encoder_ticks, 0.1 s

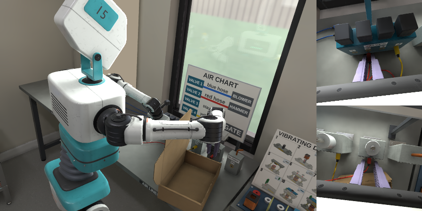R joints 94 38 -111 75 -87 64 27, 598 -264 881, 18 3 -98, 16 -99 0, 27. L joints 73 18 -93 95 -137 83 91, 540 49 856, 48 8 -87, 16 -99 0, 13. Torso joints 385. Base. Camera -304 -831 1669, 58 67 -47, 78 -63 8
3115,2486,788,2899,1061,2775,2357,27,2877,2253,993,3132,494,2996,3086,13,385,0,0,2048

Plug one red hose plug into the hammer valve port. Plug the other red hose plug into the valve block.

3131,2490,795,2906,1068,2795,2357,27,2879,2253,993,3116,488,2984,3076,0,385,0,0,2048
